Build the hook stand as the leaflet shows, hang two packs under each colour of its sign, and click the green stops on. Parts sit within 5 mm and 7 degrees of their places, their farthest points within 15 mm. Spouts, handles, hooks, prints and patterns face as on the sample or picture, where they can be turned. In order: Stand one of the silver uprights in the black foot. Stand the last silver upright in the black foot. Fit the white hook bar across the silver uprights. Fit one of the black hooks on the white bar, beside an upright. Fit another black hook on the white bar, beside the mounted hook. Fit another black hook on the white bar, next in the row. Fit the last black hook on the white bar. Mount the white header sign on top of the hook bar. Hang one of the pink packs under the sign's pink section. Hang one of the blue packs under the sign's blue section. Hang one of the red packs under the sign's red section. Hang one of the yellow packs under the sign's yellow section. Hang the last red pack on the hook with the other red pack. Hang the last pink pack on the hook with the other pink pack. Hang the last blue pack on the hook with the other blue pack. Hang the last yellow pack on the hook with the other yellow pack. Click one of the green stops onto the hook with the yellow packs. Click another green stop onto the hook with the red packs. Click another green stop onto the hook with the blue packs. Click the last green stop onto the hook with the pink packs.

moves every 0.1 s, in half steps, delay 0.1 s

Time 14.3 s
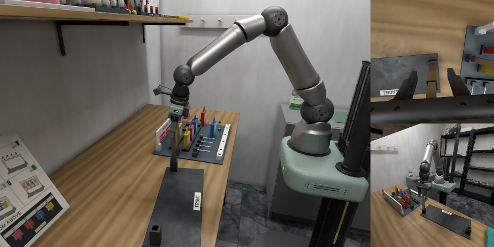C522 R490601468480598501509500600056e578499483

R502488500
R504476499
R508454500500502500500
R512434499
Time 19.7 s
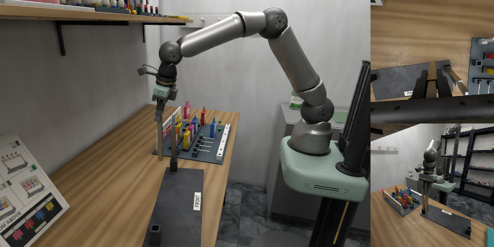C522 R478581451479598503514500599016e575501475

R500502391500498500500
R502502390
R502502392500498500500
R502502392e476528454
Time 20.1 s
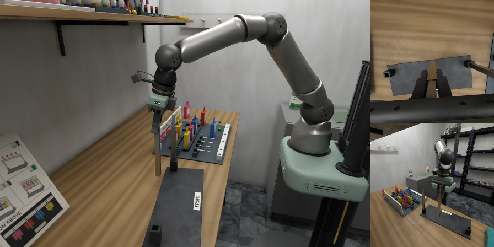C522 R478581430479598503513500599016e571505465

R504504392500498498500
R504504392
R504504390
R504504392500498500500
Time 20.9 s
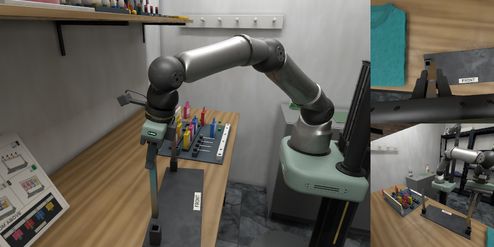C522 R481584382481598502510500599016e563523439

R500504484500498500500
hold
hold
hold
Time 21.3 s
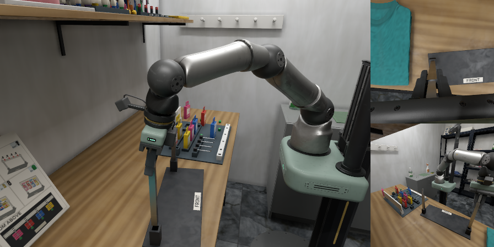C522 R481585379480598502510500600016e562527435

R500506498
R501514498
R502518500
R500518502
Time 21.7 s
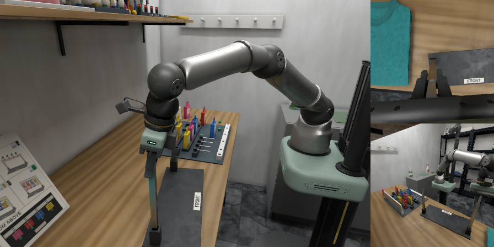C522 R481587378480598502510500600016e562527435

R500522500
R500524500
R500520500
R500514500
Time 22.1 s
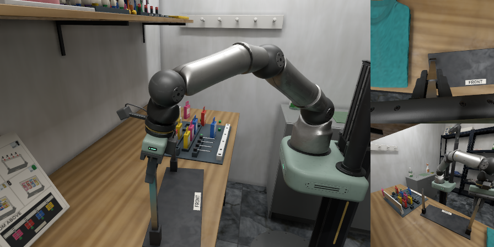C522 R481591379480598502510500600016e562527436

hold
hold
R500524500
R500540500
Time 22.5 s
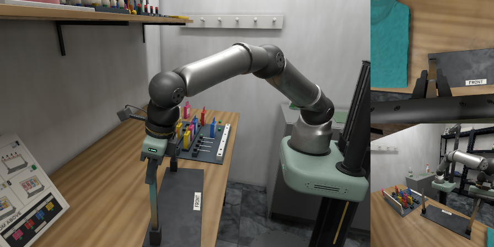C522 R481591379480598502510500600016e561527436

R500546500
R500544500
R500538500
R500534500
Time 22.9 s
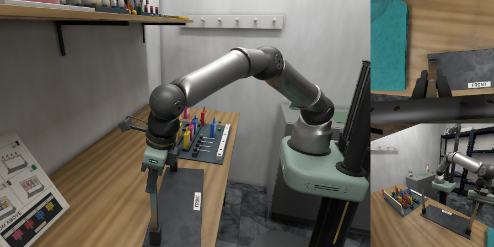C522 R481598379480598502510500600016e561528435

R500530500
R500526500
R500526500
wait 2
R500514500
R500504500502500500540
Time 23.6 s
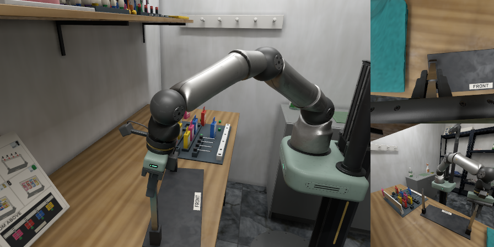C522 R481601378480598501510500600016e560529435

R500502500
hold
hold
R500496500
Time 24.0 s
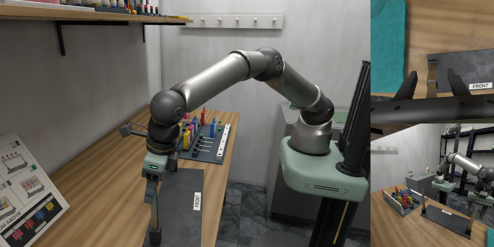C522 R481601378480598502510500600056e561529435

R502486500
R508474500
R522456499500504500500
R541444500500508498500
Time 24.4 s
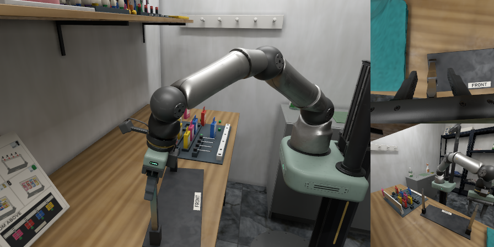C522 R482598378480598502510500600056e561527435

R563442511500514500500
R575452529502520500500
R577466553502530500500
R572486573504536499500
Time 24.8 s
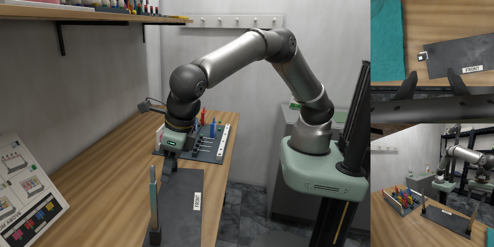C522 R494586381480598505520499598056e571514439

R561502590504540499500e551442547
R553512596501542498488
R543518601502542500500
R541522599504540499500
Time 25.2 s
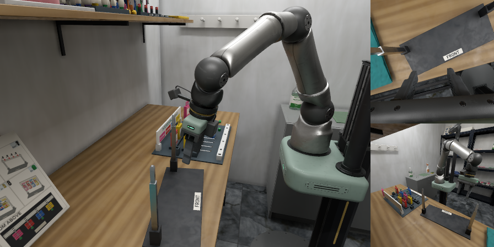C522 R508586400483598511548498588044e583500449

R537526600504540499500
R534528603504538499500
R533528601504536501500
R533530599502536501500
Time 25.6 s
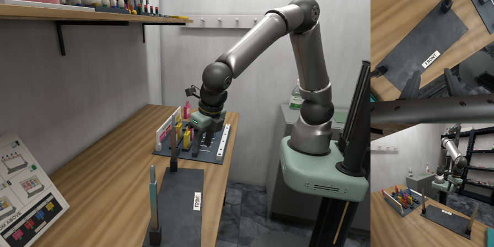C522 R516591422488598518572496569044e591494456

R531530600502536501500
R531530600504534499500
R531532600504534499500
R531532600502532501500
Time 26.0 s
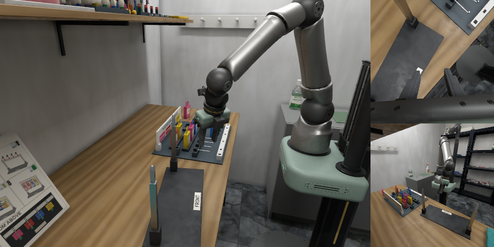C522 R523598445492597523588496547044e596490462

R531532600502530501500
R533534599502530501500
R533534599502528501500
R533532599502528501500
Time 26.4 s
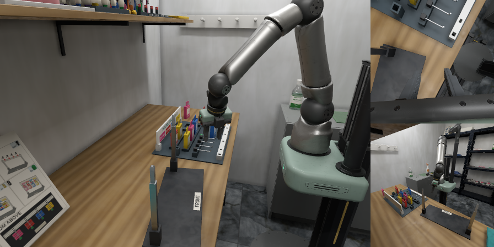C522 R529605467497597526597496525044e597489467

R532532597502526501500
R534532597502524501500
R536532596502522501500
R534534597502522501500
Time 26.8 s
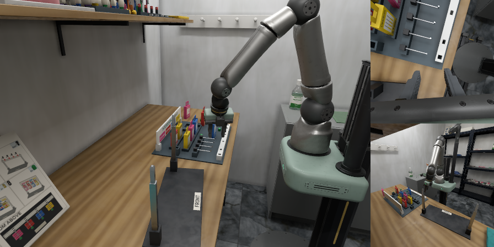C522 R537613488501596527600497505044e597489471

R534534597502522501500
R536534596502520501500
R538534596502520501500
R536534594502518501500
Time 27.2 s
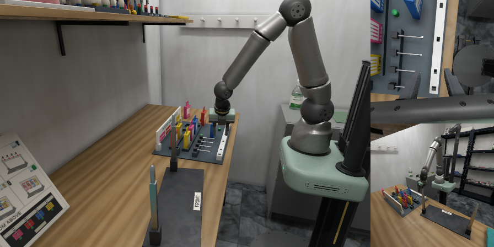C522 R544620510505596528599498489044e592491476

R532534587502516501500
R529534575502514501500
R521526552502510501500
R512518532500506502500
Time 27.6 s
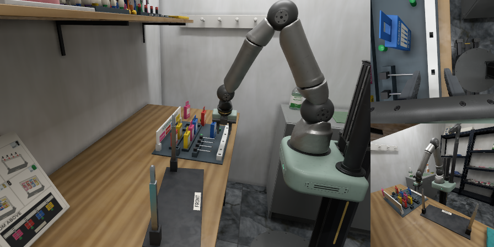C522 R552628529507596528597500476044e585495483

R506508515
hold
hold
hold
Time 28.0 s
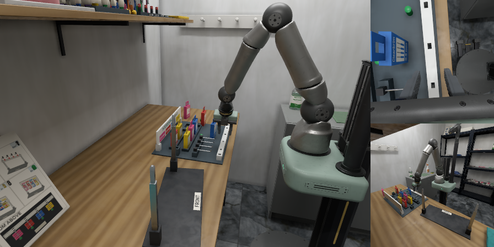C522 R553630533507596528596500474044e583496486

R500510502
R499524506
R501540514
R504550516
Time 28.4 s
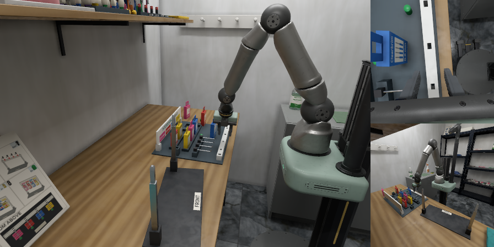C522 R553633534507596528596500474044e580498486

R503544514
R502530508
R501514504
R500504502
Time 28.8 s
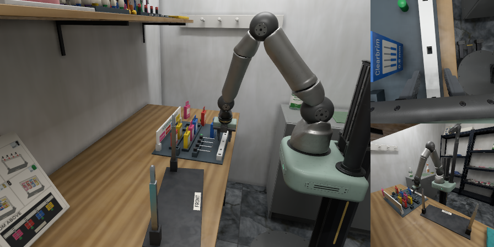C522 R554642537507596528596500474044e572504489

hold
R500500500500500500460
R500500500500500498460
R500500500500500500460
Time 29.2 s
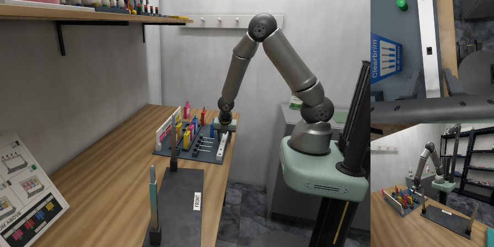C522 R554642537507596528596500474042e572504489

R500500500500500500490
R500500500500500500490
R500500500500500500490
R500498500
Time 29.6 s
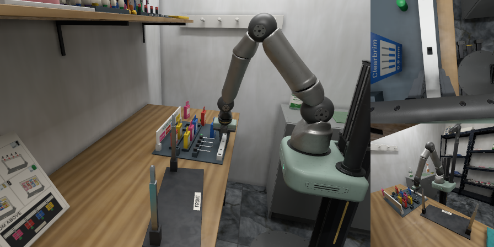C522 R554642537508596528596500474024e572504489

R500486498
R497470497e528478497
R492446485e549464488
R485426473e564454476
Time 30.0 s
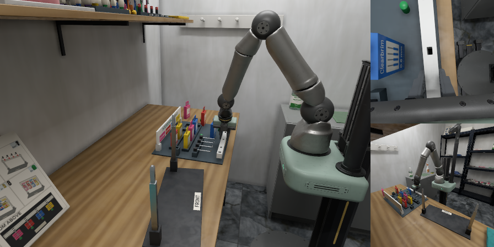C522 R554638536508596528596500473024e575502489

R478418452502498500500e568454465
R470422437
R464428429502496500500
R461434423
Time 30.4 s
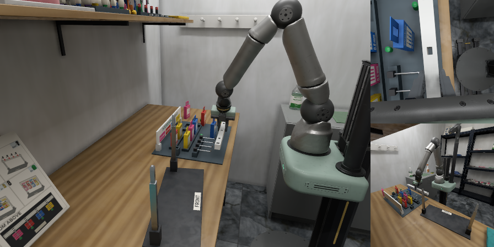C522 R548621525507595529597500475024e589492482

R458440420
R457444418502498500500
R457446416502496500500
R457444416
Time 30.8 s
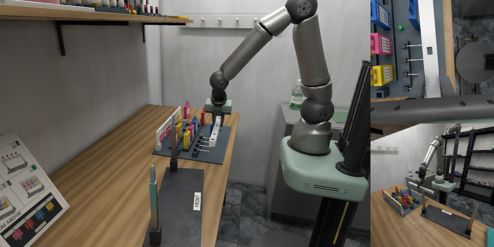C522 R540609509507595530597500476024e597489476

R455444418500498500500
R458442420500496500500
R458438422500496500500
R457434426500496500500
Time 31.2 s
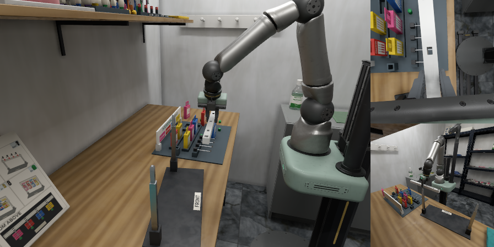C522 R531596491506595531598500479024e600488471

R455434427500496500500
R453436427500496500500
R448444424500496500500
R444452421500496500500
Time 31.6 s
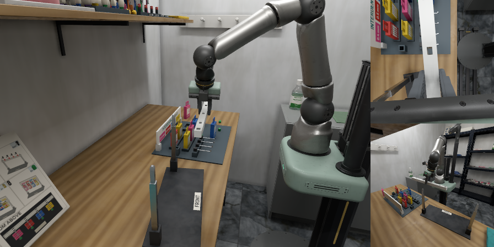C522 R521582474506595531598500481024e599488468

R442466415500496500500
R440478414498496500500
R437488411498496500500
R437494411498496500500
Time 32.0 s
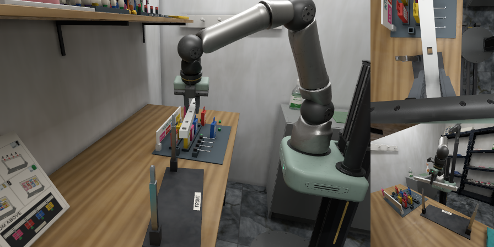C522 R509574456505595531599500484024e590493461

R439500410498494500500
R440504414
R443510417498496500500
R449514428498496500500
